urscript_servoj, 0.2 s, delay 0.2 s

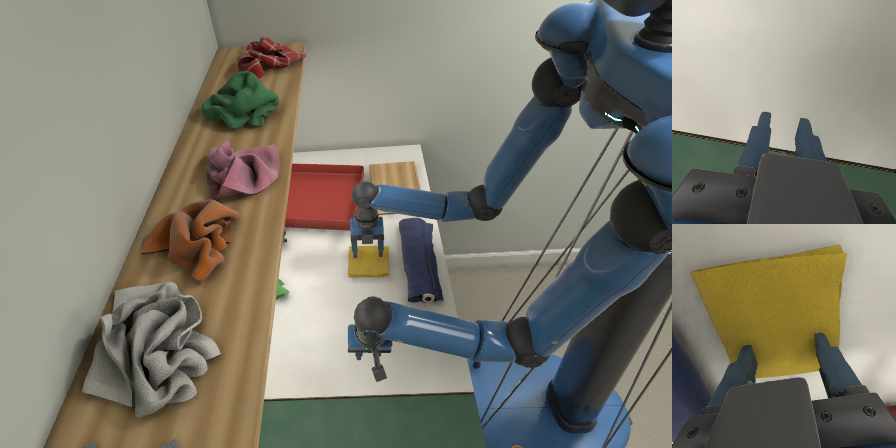R joints 6 13 88 0 -100 -96, 514 -261 775, 0 0 -100, 100 0 0, 66. L joints -4 14 97 14 -105 -83, 528 135 843, 7 -25 -97, -100 1 -8, 30. Torso joints 659. Base. Camera 516 775 1855, 6 -73 -68, -100 -1 -8
servoj([0.1064, 0.2236, 1.5294, 0.0050, -1.7489, -1.6767]) # right
rq_move(76) # right
servoj([-0.0615, 0.2427, 1.6953, 0.2525, -1.8405, -1.4445]) # left
rq_move(175) # left
set_torso([0.659])
set_base([0.000, 0.000, 0.0000])

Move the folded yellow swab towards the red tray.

servoj([0.1938, 0.2354, 1.5064, 0.0017, -1.7381, -1.7644]) # right
servoj([-0.0625, 0.2441, 1.6934, 0.2515, -1.8405, -1.4438]) # left
